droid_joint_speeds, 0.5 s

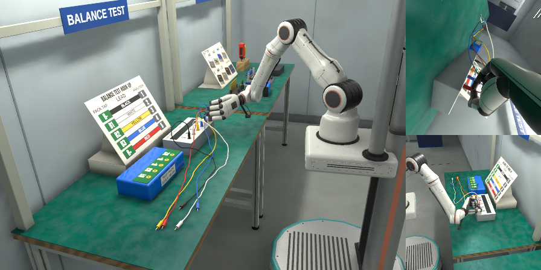R joints 40 45 105 64 92 102, 690 -177 107, 97 8 -23, -8 100 1, 0, tips 22 55 154, 26 76 157, 9 64 89, -14 61 79, -32 59 72. Torso joints 511. Base. Camera 229 1411 756, 26 -87 -42, -96 -26 -5

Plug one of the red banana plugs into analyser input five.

[0.00, -0.04, 0.03, 0.00, 0.00, 0.01, 1.00, -0.005, -0.044, 0.018, -0.009, 0.049, 0.018, -0.001, -0.003, 0.022, 0.000, -0.007, 0.019, 0.002, -0.008, 0.017, 0.001, 0.000, 0.000, 0.000]
